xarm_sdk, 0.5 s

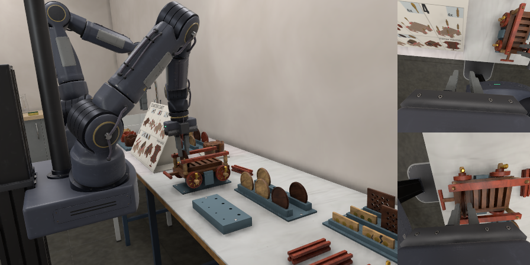R 380 20 137, 3 0 -100, 100 -1 3, 16. L 319 264 292, 0 0 -100, -1 -100 0, 26. Base. Camera -44 -1048 440, 41 89 -20, 90 -43 -8
right.set_servo_cartesian([379.8, 20.2, 137.2, 178.3, 0.2, 89.7])
right.set_gripper_position(126)
left.set_servo_cartesian([318.7, 264.2, 291.8, -180.0, 0.0, -0.4])
left.set_gripper_position(199)
base.move(0.0, 0.0, 0.0)

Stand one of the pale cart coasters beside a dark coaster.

right.set_servo_cartesian([379.9, 20.1, 149.2, 178.5, 0.2, 89.7])
right.set_gripper_position(106)
left.set_servo_cartesian([319.0, 264.2, 291.8, -180.0, 0.0, -0.4])
base.move(0.2, 0.0, 0.0)
